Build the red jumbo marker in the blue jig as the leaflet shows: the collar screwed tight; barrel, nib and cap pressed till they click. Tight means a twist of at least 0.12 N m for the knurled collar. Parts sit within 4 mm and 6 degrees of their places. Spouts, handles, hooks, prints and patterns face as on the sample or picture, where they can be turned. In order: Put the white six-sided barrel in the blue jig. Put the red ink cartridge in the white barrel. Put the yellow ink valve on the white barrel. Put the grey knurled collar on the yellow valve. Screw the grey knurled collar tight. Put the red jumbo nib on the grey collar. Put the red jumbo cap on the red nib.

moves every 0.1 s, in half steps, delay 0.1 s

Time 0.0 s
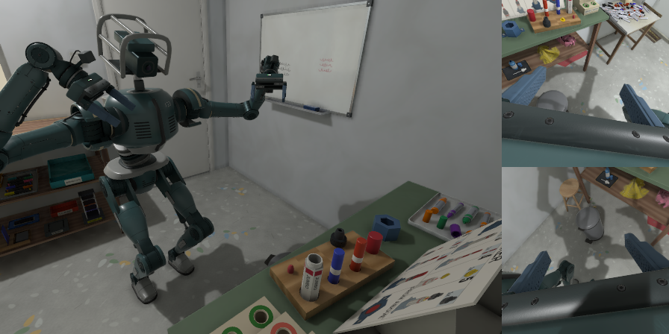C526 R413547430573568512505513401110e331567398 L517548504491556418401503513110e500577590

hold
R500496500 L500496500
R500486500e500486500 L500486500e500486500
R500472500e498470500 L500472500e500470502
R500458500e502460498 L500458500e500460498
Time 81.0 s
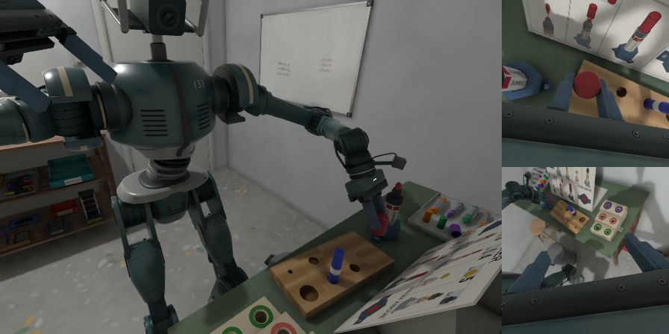C526 R447515338574568497484513402110e359535324 L583595380535585461426500433032e562558476

L534420537500488500500
L542432546500488500500
L549444556500488500500
L552458558500488500500
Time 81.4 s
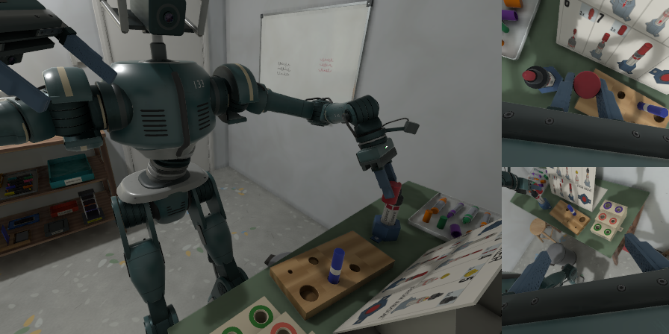C526 R447515338574568497484513402110e359535324 L591579389539585465432500426032e563550482

L551472556500488500500
L540486546500492500500
L529496532500494500500
L514500515
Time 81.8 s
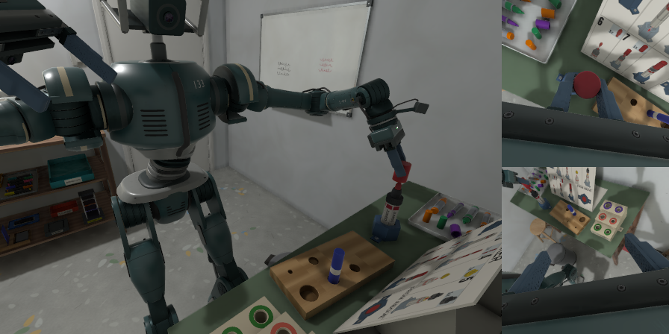C526 R447515338574568497484513402110e359535324 L601573400541585468438500421032e561545490

L503500505
hold
hold
L500512500
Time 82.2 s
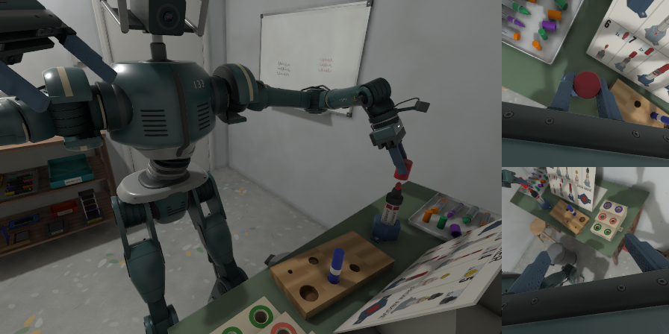C526 R447515338574568497484513402110e359535324 L602573401541585468439500421032e561545490

L500522500502500500500
L500524500
L500522498
L500524500
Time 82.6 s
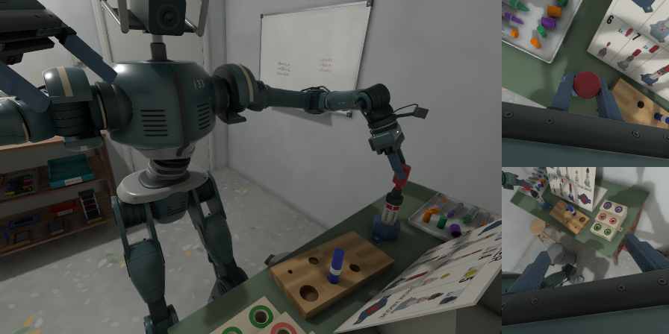C526 R447515338574568497484513402110e359535324 L602578401541586469439501421032e561546490

L500528500
L500532500
L500532500
L500532500
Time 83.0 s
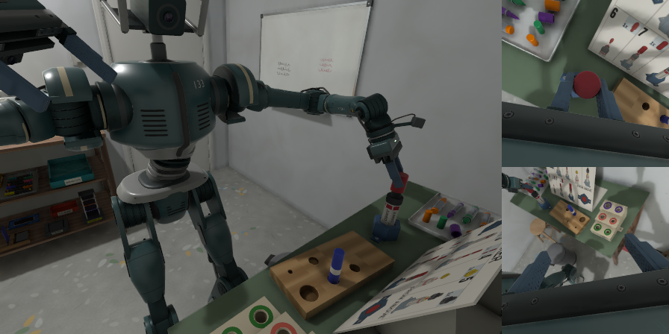C526 R447515338574568497484513402110e359535324 L602585401541586469439501421032e560546491

L500530500
L500530500
L500534502
L500536502
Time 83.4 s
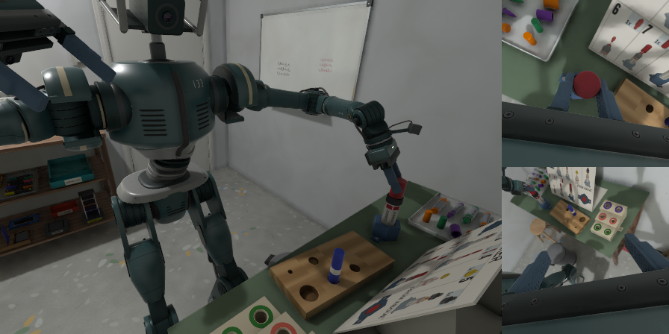C526 R446515338574567497484513402110e359535324 L602588401543584467439500421032e560546492

hold
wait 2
L502526500
L502520500
L502510500
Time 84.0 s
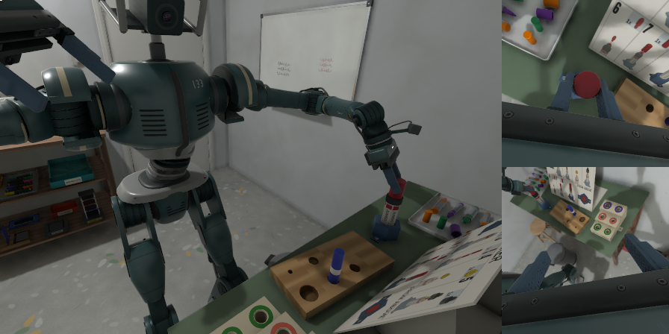C526 R446515338574567497484513402110e359535324 L602588401542585468439500421032e560547492

L502504500502500500513
L500502500
hold
hold
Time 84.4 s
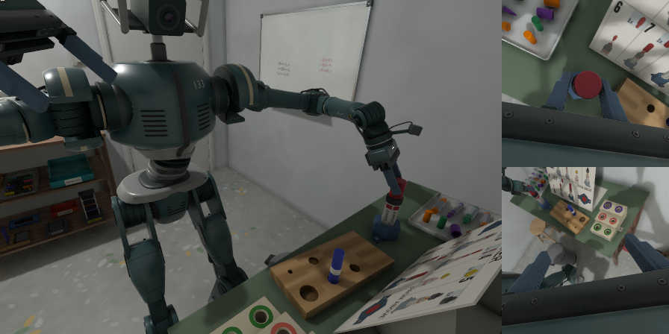C526 R447515338574568497484513402110e359535324 L602588401542585469439501421045e560547492

hold
hold
L500486500
L500470500
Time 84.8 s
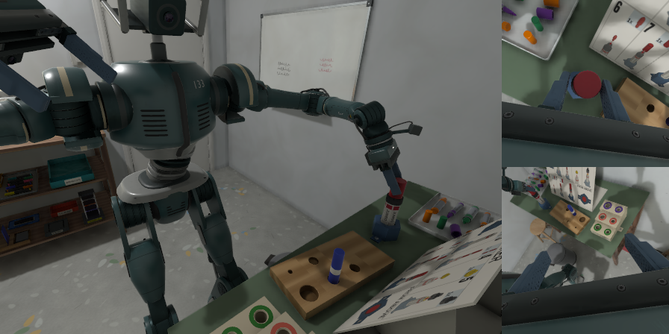C526 R447515338574568497484513402110e359535324 L602587401542585469439501421045e560547491

L500450500
L495440503
L478438510
L458446521
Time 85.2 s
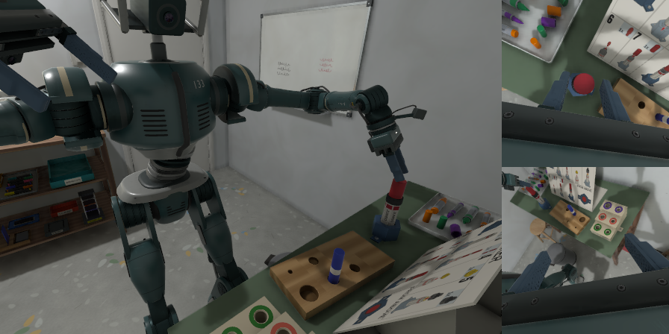C526 R447515338574568497484513402110e359535324 L600574402542585469439501421045e560544491

L446464529
L443478532
L455488524
L468494517
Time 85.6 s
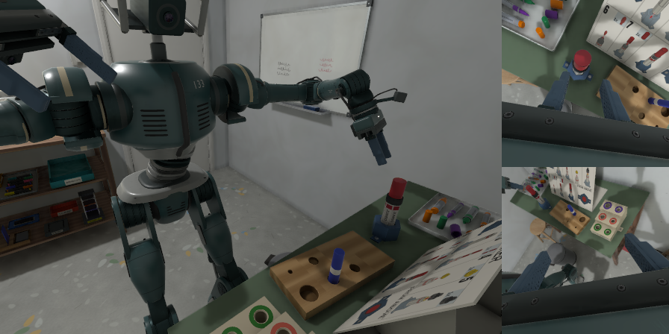C526 R446515338574568497484513402110e359535324 L588568408542585468439501421045e557537499

L484500507
L496500501
hold
L500500500
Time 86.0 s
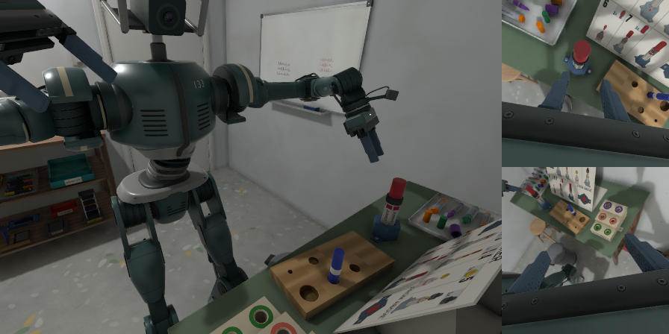C526 R447515338574568497484513402110e359535324 L586568409542585469439501421045e556536500

hold
hold
hold
hold
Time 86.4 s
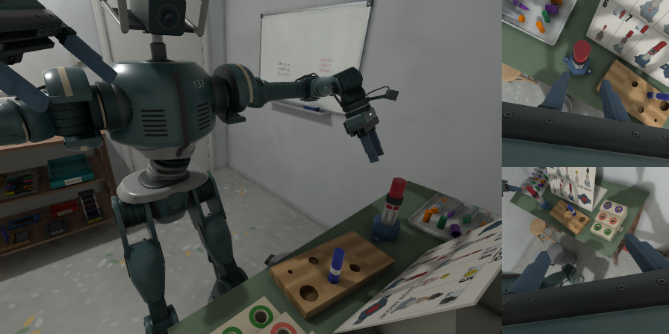C526 R447515338574568497484513402110e359535324 L586568409542585469439501421045e556536500

hold
hold
hold
hold
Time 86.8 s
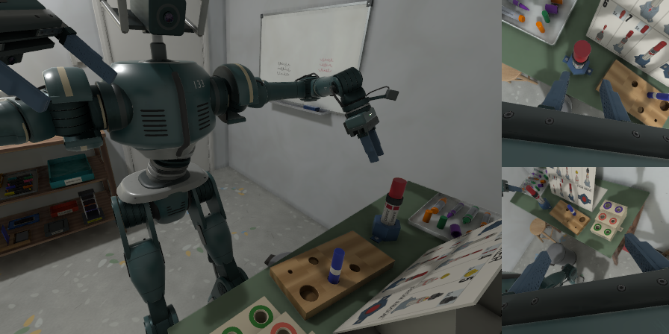C526 R447515338574568497484513402110e359535324 L586568409542585469439501421045e556536500

done
